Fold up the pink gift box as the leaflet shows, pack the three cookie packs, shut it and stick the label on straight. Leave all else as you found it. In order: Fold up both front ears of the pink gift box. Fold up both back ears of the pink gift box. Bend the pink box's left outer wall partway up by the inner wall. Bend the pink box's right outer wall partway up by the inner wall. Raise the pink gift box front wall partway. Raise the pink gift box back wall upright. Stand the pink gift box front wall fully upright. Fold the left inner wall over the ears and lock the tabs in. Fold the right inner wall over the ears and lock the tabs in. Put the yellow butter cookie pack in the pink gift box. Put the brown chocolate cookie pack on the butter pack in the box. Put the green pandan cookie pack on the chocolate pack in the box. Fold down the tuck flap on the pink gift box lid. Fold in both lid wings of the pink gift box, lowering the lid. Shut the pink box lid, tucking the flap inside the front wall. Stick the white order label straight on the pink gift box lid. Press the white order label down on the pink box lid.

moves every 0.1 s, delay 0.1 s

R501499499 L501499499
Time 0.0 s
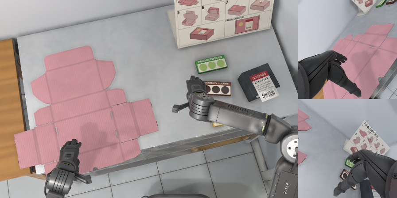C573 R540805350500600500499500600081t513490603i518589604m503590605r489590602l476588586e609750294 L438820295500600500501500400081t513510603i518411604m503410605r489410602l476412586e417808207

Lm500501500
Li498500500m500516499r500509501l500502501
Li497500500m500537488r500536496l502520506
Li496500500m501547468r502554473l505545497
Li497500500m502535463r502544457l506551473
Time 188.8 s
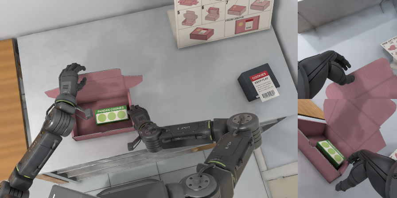C573 R489828330488599507462489592070t512498605i518580606m503581605r490581602l477581590e574759305 L448773357527576559515558420021t513478605i518444605m503444605r490443602l477441592e395781257

L499522500i500499500
L499515500t500502501i500499500
hold
R501504499
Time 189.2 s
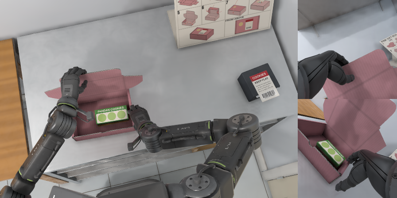C573 R489828330488599508462488592070t512498605i518580606m504580604r490581602l477581590e574760305 L448779357527576559515558420020t513477605i518445605m503444605r490444602l477442592e397783254

hold
R501505499m500501502
hold
hold
L500500500
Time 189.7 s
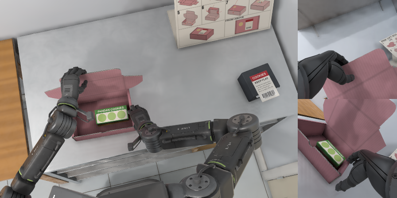C573 R489828330487599508462488592070t512498605i518580606m504581605r490581602l477581590e574760305 L448780357527576559515558420020t513477605i518445605m503444605r490444602l477442592e397783254

Rm499500502 L500501501
L500500501
hold
hold
hold
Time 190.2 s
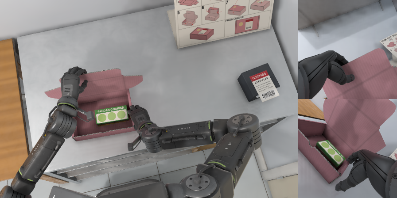C573 R489828330487599508462488592070t512498605i518580606m504580605r490581602l477581590e574760305 L448780357527576559515558420020t513477605i518445605m503444605r490444602l477442592e397783254

Rm498501502 Lt500494500i500504500m500505500r500505500l500505500
hold
Li500504500m500505500r500505500l500505500
Lt500495500i500504500m500506500r500505500l500505500
Lt500495500i500504500m500505500r500505500l500505500
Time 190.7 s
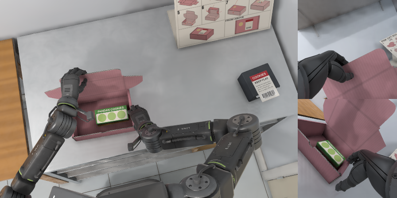C573 R489828330487599508462487592070t512498605i518580606m503580605r490581602l477581590e574760305 L448780357527576559515558420010t513471605i518449605m503449605r490449602l477447592e397783254

Lt500495500i500505500m500506500r500505500l500505500
Lt500500499i500499500m500506500r500505500l500505500
Lt500490497i500504499m500502499r500504500l501501500
Rm500502502 Lt502475489i499512495m500504497r500503500l501501500
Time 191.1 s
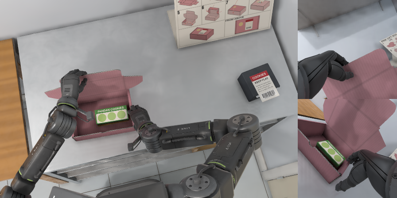C573 R489828330487599508462487592070t512498605i518580606m503580605r490581602l477581590e574760305 L448780357527576559515558420004t513470605i518450606m503457606r490455602l476453592e397783254

Lt505464480i499518492m501507495l501503499
Lt505464478i499518491m501509494
R501505500 Li499518491m501510494r500502500
Rm499502501 Lr500502499
